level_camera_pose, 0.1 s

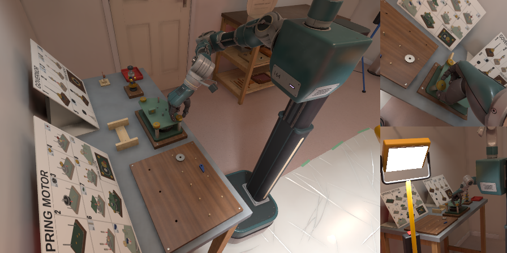R -8 577 650, 0 100 1, -85 1 -52, 19, tips 14 23 124, 18 69 125, 7 45 70, -10 43 61, -22 41 55. Base. Camera 671, 5 70 72, 100 -7 0
R498644412500600501415501448019t500500500i500500500m500500500r500500500l500500500 B500500500

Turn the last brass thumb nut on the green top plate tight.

R498644412500600501414501448010t484507500i516493500l501500499
